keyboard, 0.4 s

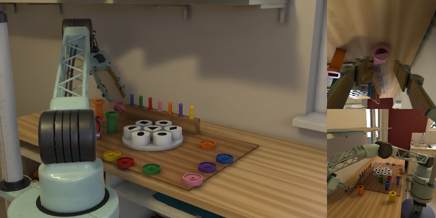R -236 461 1902, 51 73 -45, 75 -12 65, 70. Base. Camera 1423, 0 27 96, 100 0 0

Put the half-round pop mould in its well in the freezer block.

> f2 w1
